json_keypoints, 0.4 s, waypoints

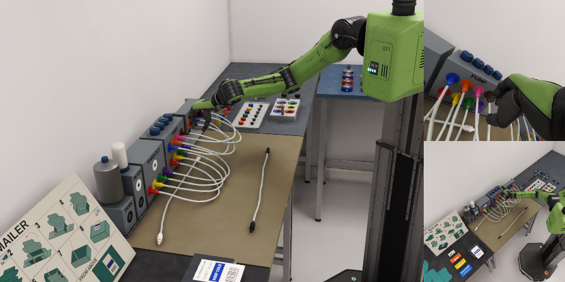R 451 -540 1021, 6 -26 -96, 41 -87 26, 27, tips 15 26 124, 23 68 125, 6 68 125, -10 40 66. Base. Camera 1208 865 1720, -45 -78 -43, -85 52 -6
{"arm": {"points": [444.8, -507.9, 1136.7, 441.9, -519.2, 1015.0, 461.0, -560.0, 1027.4], "thumb": [15.1, 25.9, 124.5], "index": [23.4, 67.8, 125.3], "middle": [6.3, 67.6, 125.3], "ring": [-9.9, 40.3, 65.9]}, "base": [0.0, 0.0, 0.000]}

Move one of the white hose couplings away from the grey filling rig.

{"arm": {"points": [446.2, -507.6, 1136.7, 443.2, -518.8, 1015.0, 462.4, -559.9, 1027.4], "thumb": [15.0, 25.8, 124.3], "index": [23.5, 67.9, 125.3], "middle": [6.3, 68.1, 125.1], "ring": [-9.9, 40.3, 66.0]}, "base": [13.9, 0.9, 0.139]}
